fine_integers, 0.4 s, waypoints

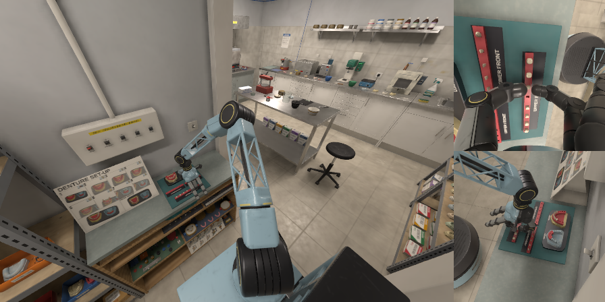R 700 -33 24, -13 -4 -99, -99 -6 14, 7, tips 0 -16 158, 30 124 157, 0 14 160, -30 124 157. Camera 11 155 915, 63 -44 -64, -57 -82 0
69968,-3322,2387,22002,-20668,-1063,660,0,-1618,15813,3034,12442,15722,0,1371,16040,-3034,12434,15691

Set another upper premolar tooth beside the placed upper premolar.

70023,-3251,2081,22183,-20473,-1038,0,0,-1273,15818,3034,12478,15743,0,1019,16052,-3034,12444,15749
